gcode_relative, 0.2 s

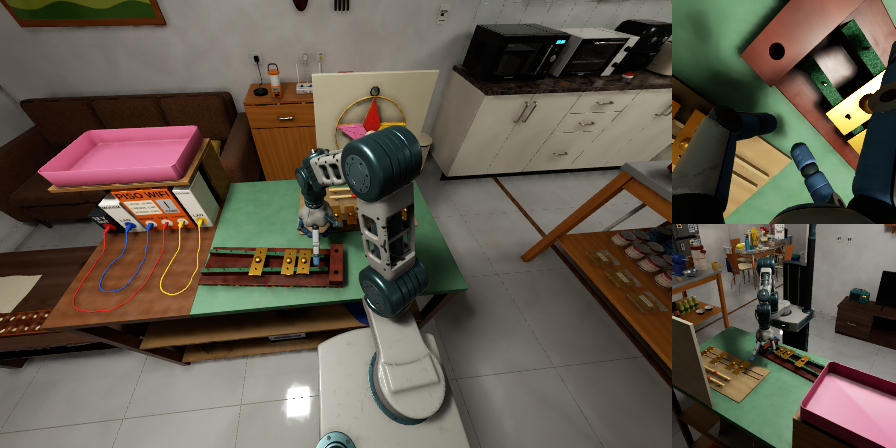R 510 184 84, 1 0 -100, 5 100 0, 29, tips 0 -24 158, 124 0 138, 0 24 157, -124 0 138. Base. Camera 17 157 726, 64 -5 -77, -8 -100 0

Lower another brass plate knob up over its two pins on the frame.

G91 G1 X39.7 Y-23.5 Z-3.5 A-0.1 B-0.8 C1.4 S29.1
